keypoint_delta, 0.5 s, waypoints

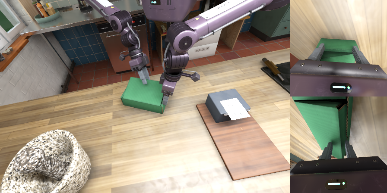R -57 468 501, 24 87 -43, 33 35 88, 35. L 41 492 409, -14 99 5, -36 -1 -93, 80. Base. Camera 566, -10 76 64, 99 13 0

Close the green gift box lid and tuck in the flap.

R495520487511518527517501542 L500512501503502495506501503 B500500500
